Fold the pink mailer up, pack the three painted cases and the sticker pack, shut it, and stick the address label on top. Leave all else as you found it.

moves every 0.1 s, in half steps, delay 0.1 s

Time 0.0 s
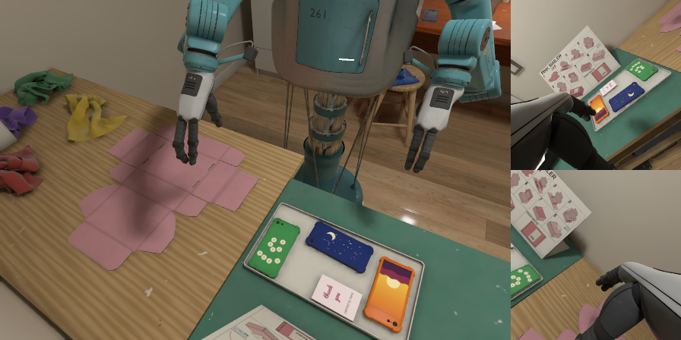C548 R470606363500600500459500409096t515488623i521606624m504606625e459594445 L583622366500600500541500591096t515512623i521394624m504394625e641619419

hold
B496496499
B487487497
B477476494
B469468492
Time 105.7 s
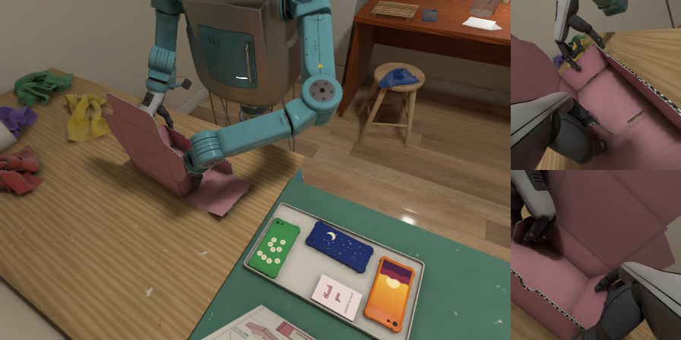C548 R417654424502600497437499422052t515501625i517592626m506544572e407648500 L447666383499600499588501452000t513462623i520451624m504448624e533608393

R494520499506506503500t500498500
R496522498507504505500i497503499
R496520498507502505500
R496522500506502503500i496502499
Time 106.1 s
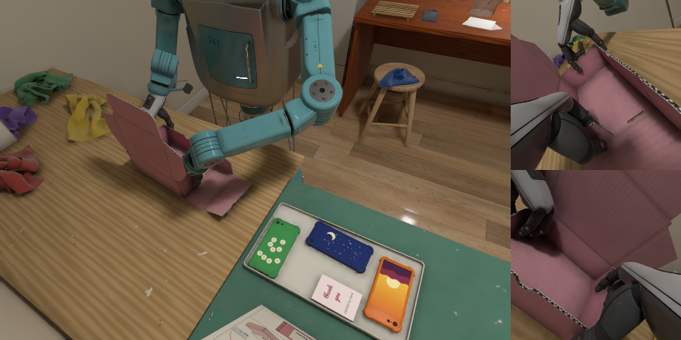C548 R417656424499600499436499424054t515500625i517593626m506543574e408648500 L447666383499600499588501452000t513462623i520451624m504448624e533608393

R498528498508502503500
R498532500508502503500i496503499m500500501
R496534500508502501500
R496534500510502499500i495504499m500500502
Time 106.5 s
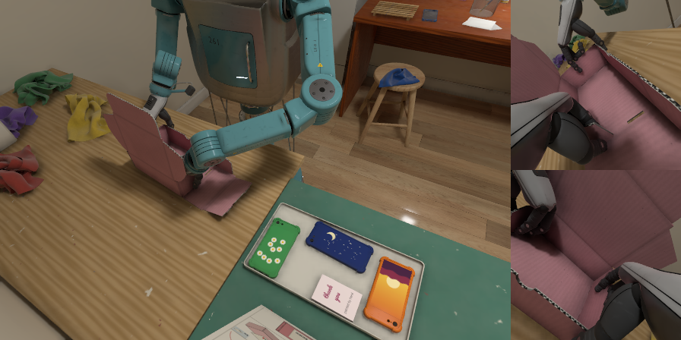C548 R417657424495600499436496423054t515499624i517592626m506543573e408648499 L447666383499600499588501452000t513462623i520451624m504448624e533609394

Ri495505499
Rm500500503
Rt501501500i494506498
Rm499500504
Ri494507498
Ri493507498 L506528499
L506518499
Ri493508497m499501504 L506508501
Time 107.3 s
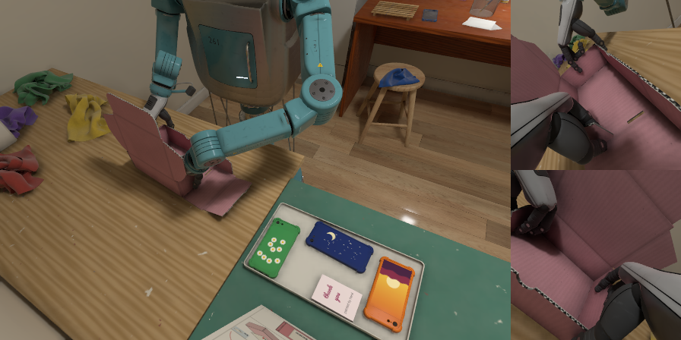C548 R417657424495600499436496423054t515499624i517592626m507543573e408648499 L447666383499600499588500452000t513462623i520451624m504447624e533609394

Ri492508497m499501505 L506498499
Rt501502500 L504496500
Ri492509497
Ri491509497
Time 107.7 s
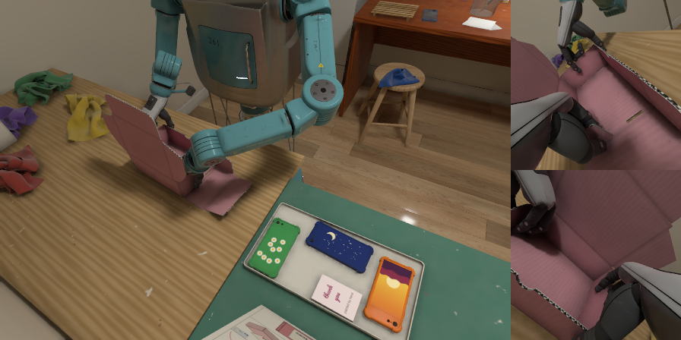C548 R417657424495600499436496423054t515499624i517592626m507543573e408648499 L448665383500600499588500452000t512462623i520451624m504447624e533608393

Rm499501506
Ri490510496
Rm498501506
hold
R496536502i489510496
R498538502
R498540502t500501501i488511496m499502506e499502506
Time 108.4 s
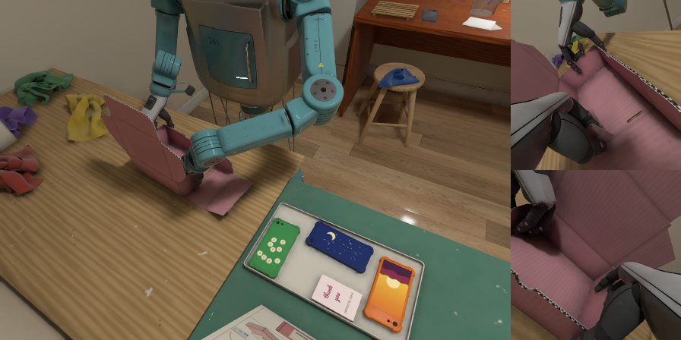C548 R417657424496600499436496423053t516499624i517593626m506543573e408648500 L448665383500600499588500452000t512462623i520451624m504447624e534608393

R498544502
hold
Rt500502500i487511495
Rm499501507
Ri487512495
Ri486512495
hold
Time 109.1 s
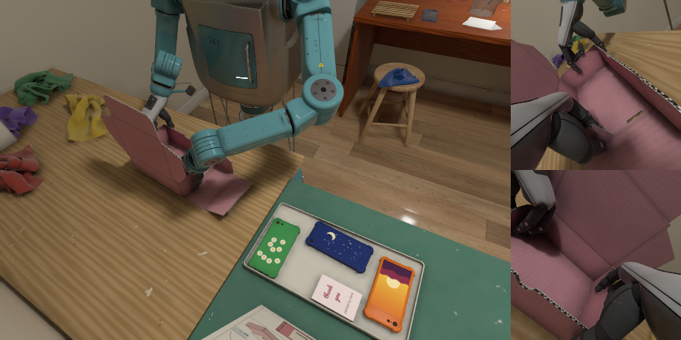C548 R417657424495600498436496423054t515500624i516593626m506543573e407648500 L448665383500600499588500452000t512462623i520451624m504447624e533608393

Ri485512495
R496538502i485512494
R496532502t499501500
R494526501i485512494
R494520501
R492520501517506510500i484512494
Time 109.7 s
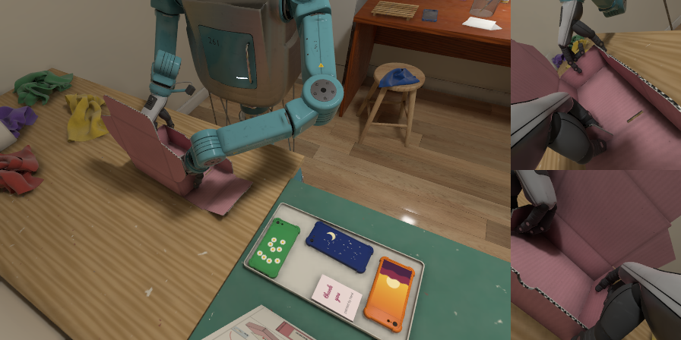C548 R417657424496600499437497423054t515500624i516594626m506543574e407647499 L448665383500600499588500452000t512462623i520451624m504447624e534608393

R490520503525506521500t501499500
R494510503520504518500i491501497e515494474 Lt507485495m501508496
R498502502i492496499m500500497
Ri494493500m501499495
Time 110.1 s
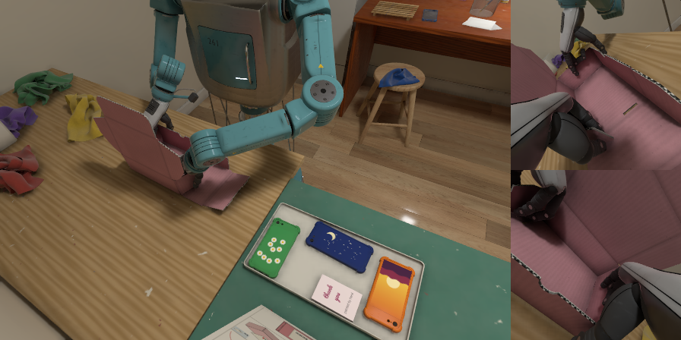C548 R416659425486598511436500423061t515500624i510607621m505544580e408646495 L448665383500600500587500451000t512462623i520451624m504445625e534608393

Ri495491501
Ri496490502
Ri497490502m500500499 Lt507484494i500508496m500509496
R500502502500502500500i497492502
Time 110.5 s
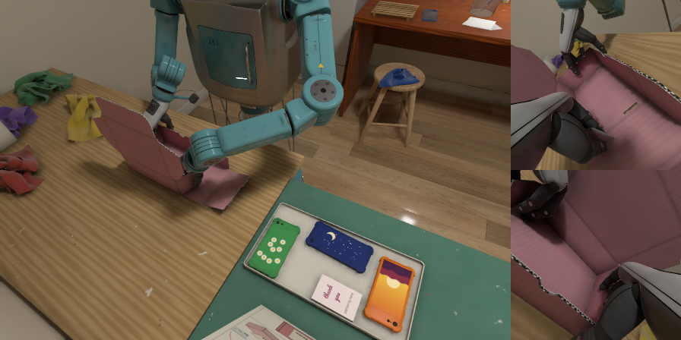C548 R415659425486598512436500424058t515499624i511600623m506543575e409646494 L448665383500600500587500451000t512462623i520452624m505445625e534608393

Ri498493501
R500502500
Ri499496500
Ri499498500
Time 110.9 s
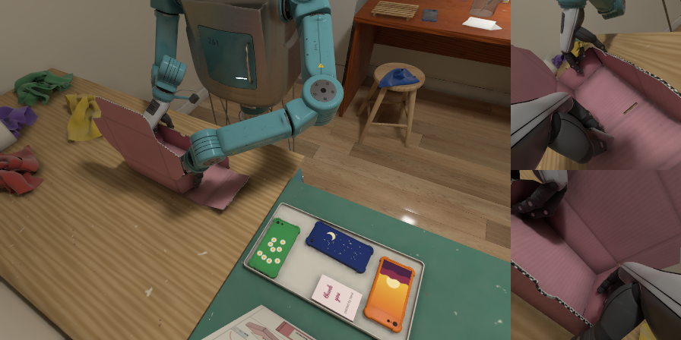C548 R416659425486598512435500424054t516499624i511593625m506543575e409646495 L448665383500600500587500451000t512462623i520452624m505445625e534608393

Ri500499500
Lt507486495i500507497m500508496
Ri501500500 Lt503494499i500503499m500504499
Ri501501500 Lt500501500i500499500m500499500
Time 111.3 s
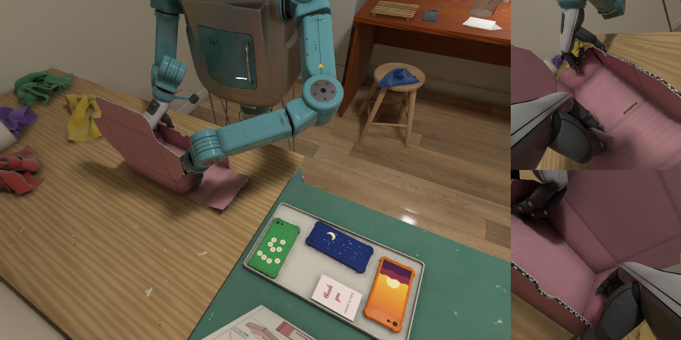C548 R416659425486598512435500424054t516499624i512592625m506543575e409646495 L448665383500600500587500451000t512462623i520452624m505445625e534608393

Ri502501500 Lt500501500
Ri502502500 Lt500502500i500498500m500498500
Lt501502500i500497500m500498500
Ri501502500 Lt501503500i500496500m500497500
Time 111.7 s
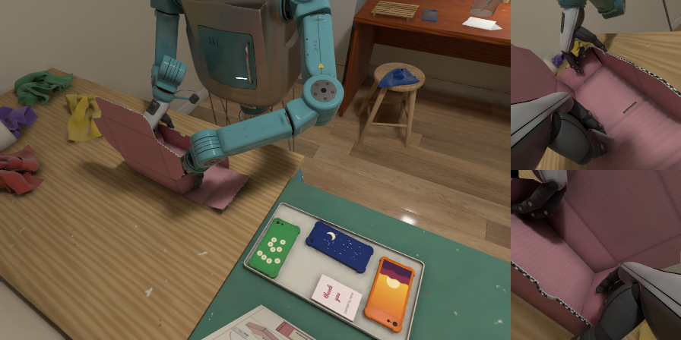C548 R416659425486598512435500424054t516499624i515592625m506543575e409646495 L448665383500600500588500452003t511465623i520450624m505443625e534608393

Ri500502500 Lm500497500
hold
hold
hold
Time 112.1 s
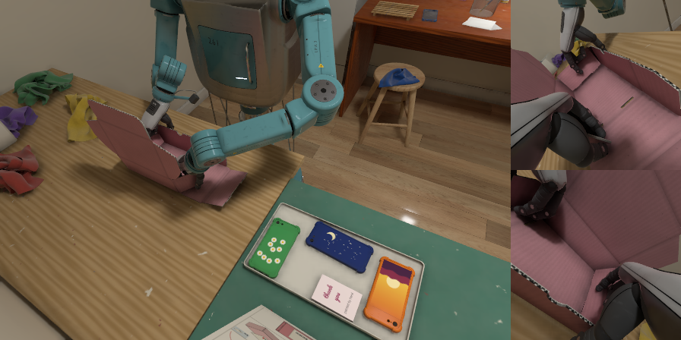C548 R416659425486598512435500424055t516499624i515595625m506543575e409646495 L448665383500600500588500452009t512467623i520446624m505439625e534608393

Lm500500499
R498500500 Lt500501500i500498500m500499500
R494490501493502493500 L500512500t501503500i500493501m500498500
R488478503484502484500i499499500 L500526500t502503501i500492501
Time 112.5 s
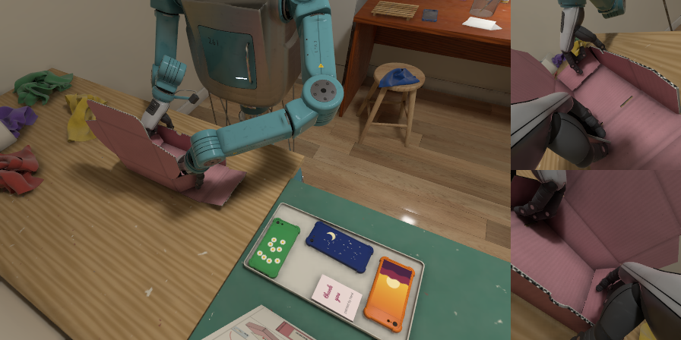C548 R415658425486598512435500424055t516499624i515595625m506543575e409646495 L448666383500600500588500452011t512468623i520445624m505438625e534608393

R482480504484506482500 L500526500i501493501m499498500
R478490500488508485500 L502526502t502503501i501494501
R484498498495508491500 Lt503503502i501494502m499498501
R492500497 Lt503504502
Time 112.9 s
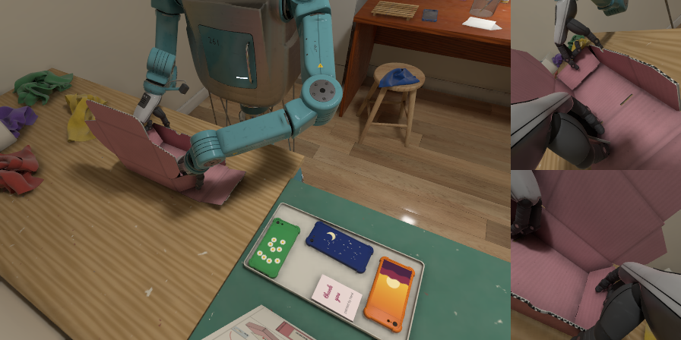C548 R413655425498600502432500427054t515499624i516593626m506543575e408647499 L448666383500600499588500452015t514469623i521440624m504437625e533608394

Lt502502501i500496501
Ri499502499 Lt502497500i500499500m500501500
R496500498 Lt502496499i500501500
R490502499500502500500i499503499 L504530504i500501500
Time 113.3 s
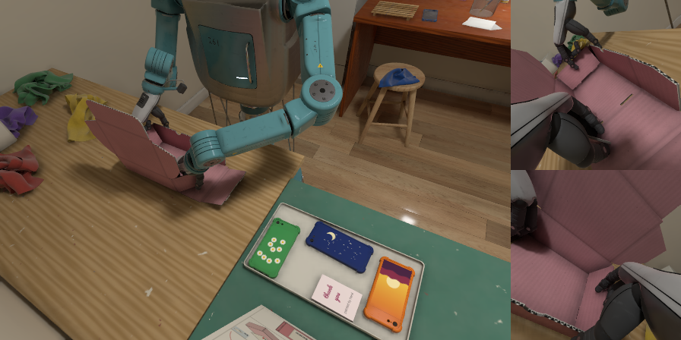C548 R412655425499600501431500427054t515499624i516593626m506543575e408648499 L448666383500600499588500452016t514469624i521439625m504437625e533608393

R484502500500504500500i498503499 L502532504
R478504500500506500500 L502534504
R476504503502508502500i497505499
R480504502
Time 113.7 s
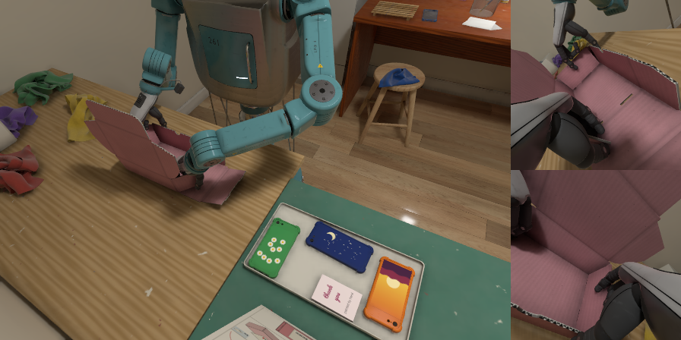C548 R410655425500600501430500429054t516499624i517592625m506543575e407648500 L447666383499600499588500452015t514468623i521440624m504437625e533609394

Lt501496500i500501500m500501500
R488504501i495506499 Lt501496500i500502500
hold
Ri494507499
Lt501498500i500501500
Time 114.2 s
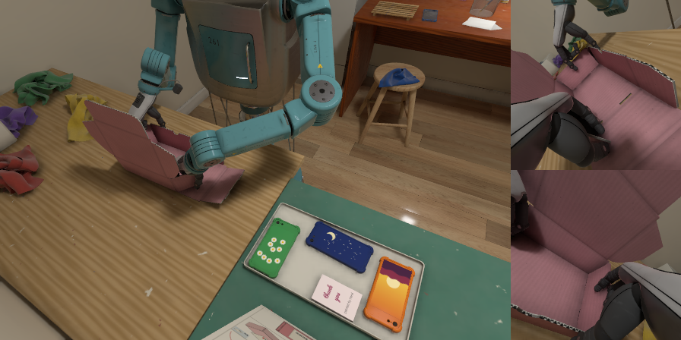C548 R409655426499600501430500429054t516499624i518592626m506543575e407648500 L447666383499600499588501452014t515467624i521440625m504437625e533609394

R488504501502504500500i493507498 L508534501t501499500
R486502502500494498500i493506498 L512536499t500501500i500499500
R480502502498484498500i492506498 L518538496m500501500
R474500503498478498500i492506497 L518540496t500502501
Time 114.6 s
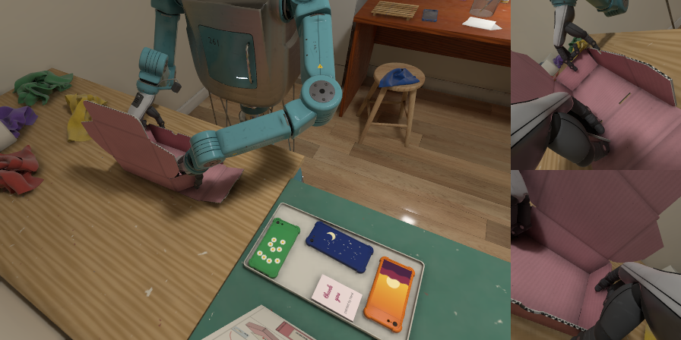C548 R409655426501600500434501425055t516499624i517594626m506543575e406648501 L447666383498600500588501452014t515466623i521439625m504436625e533609394

R472500501498476496500i492506497 Lt500500501i500502500m500503500
R478502500498484500500 Lt500496499i500505499m500504499
R484510500i492506497 Lt501495499i500507499m500506499
R488514499503504506500 L516540496t500496499i500506499m500505499
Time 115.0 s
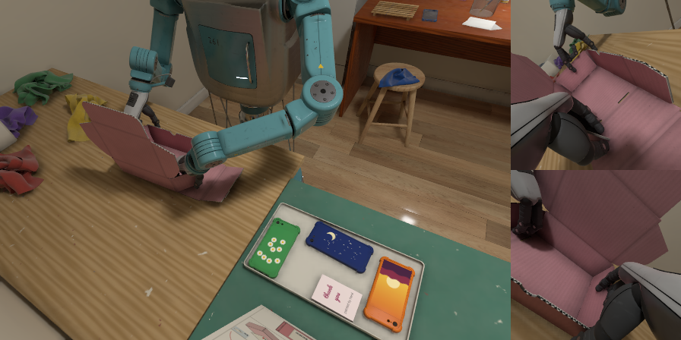C548 R406655426503600498447500415055t516499624i516594625m506543575e401647506 L447666383497600500588502452013t516465623i521437625m504435625e533609394

R488516499505508506500 Lt500498500i500505499
R488520499507508505500i493505498 Lt500499500i500504499m500504499
R488520499507506505500 Lt500501500i500503499
R488518499506506503500 Lt500502501i500502500m500503500
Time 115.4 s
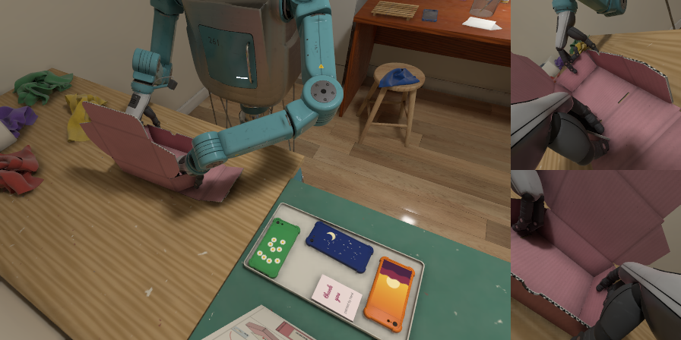C548 R406656426500600498447498415055t516499624i515595625m506543575e401647507 L447666383497600500588503452013t515464623i521437625m504435625e533609394

Lt500503501
Ri493504499 Lt500500501i500504499m500504499
Lt500501500
Rm500500499 Lt500502500i500503499
Lt500503501i500503500
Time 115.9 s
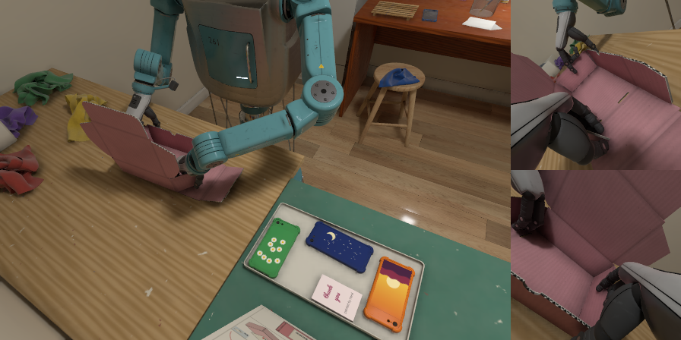C548 R406656426498600498447497415055t515499624i515595626m506543575e401647506 L448666383497600500588503452013t515464623i521437625m504434625e534609394

Lt501500500i500504499
R486518502i494504498 Lt501496499i500507499m501506499
R486520502 L513544494t501493498i500508498
R486522502 Lt501494498
Rm501500500 Lt501495499
R484524504 L516544496i499506499
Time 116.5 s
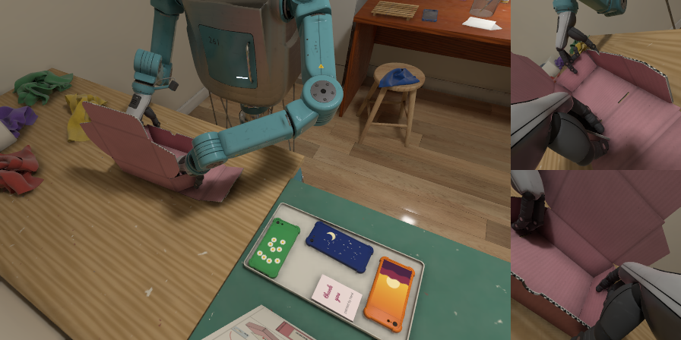C548 R406656426498600498447497415055t515499624i515594626m506543574e401647507 L447666383497600500588503452012t515464622i521438625m504435625e533609394

R484526504i494504498m501501501 Lt500497499m500505499
Lt500498500
Rm500501501 Lt501499500i500505499m500504499
Lt501500500i500504499
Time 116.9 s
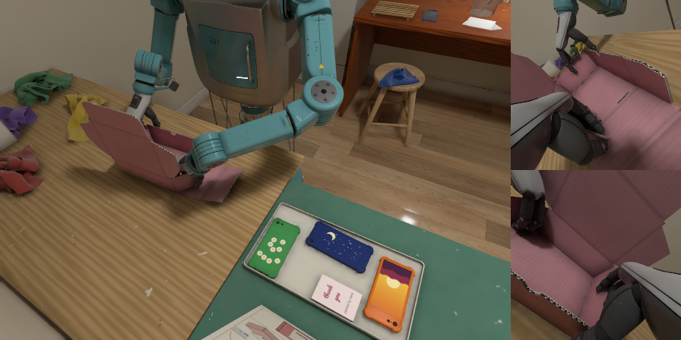C548 R406656426497600497447496415055t515499624i514594625m507543574e401647507 L447666383496600501588503452011t515463622i521438625m504435625e533610394

Lt501501501
Ri495504498 Li500503500
Lt501500500i500505499
hold
R484524504510508499500m500501502 Li500504499
